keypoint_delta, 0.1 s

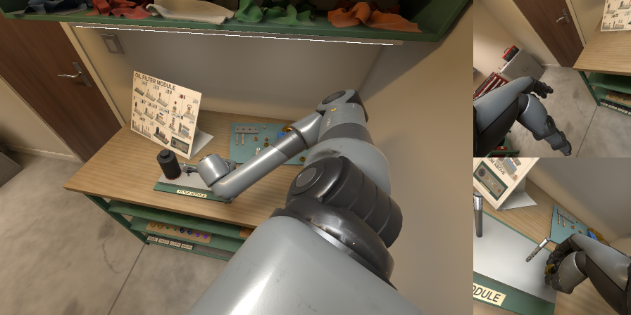R -51 575 403, -1 100 0, 32 1 95, 16, tips 14 31 122, 25 62 123, 6 64 123, -13 40 59. L -548 370 48, 0 100 0, 74 0 -67, 96, tips 17 13 122, 29 -106 123, 6 -107 125, -18 -107 121. Base. Head -48 48. Camera 624, 0 74 67, 100 0 0

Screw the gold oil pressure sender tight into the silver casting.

R500504503499500522506500484t509533486i499487495m500484493r500501498 L500500502500501500500501500 B500500500
